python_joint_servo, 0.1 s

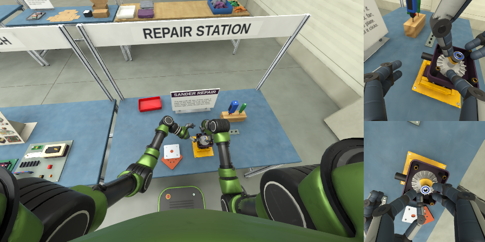R joints -2 -8 118 15 -76 156, 452 -184 169, -5 -2 -100, -89 -45 5, 31, tips 0 -24 145, 12 24 146, -12 23 147. L joints -20 14 69 62 -95 14, 502 -132 131, 24 -78 -58, -96 -29 0, 90, tips 0 54 146, 12 -53 146, -12 -53 146. Torso joints 813. Base. Head -4 58. Camera 102 -5 944, 53 -4 -85, -7 -100 0
right.servo_j([-0.034, -0.147, 2.057, 0.260, -1.319, 2.724])
right.gripper.move(0.031)
right.move_thumb(0.000, -0.024, 0.145)
right.move_index(0.012, 0.024, 0.146)
right.move_middle(-0.012, 0.023, 0.147)
left.servo_j([-0.349, 0.242, 1.211, 1.089, -1.655, 0.252])
left.gripper.move(0.090)
left.move_thumb(0.000, 0.054, 0.146)
left.move_index(0.012, -0.053, 0.146)
left.move_middle(-0.012, -0.053, 0.146)
torso.move(0.813)
base.move(0.000, 0.000, 0.000)
head.move(-0.069, 1.013)

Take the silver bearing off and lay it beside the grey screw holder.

right.servo_j([-0.033, -0.154, 2.039, 0.262, -1.294, 2.717])
right.move_index(0.012, 0.025, 0.147)
left.servo_j([-0.349, 0.241, 1.212, 1.088, -1.654, 0.252])
head.move(-0.070, 1.013)
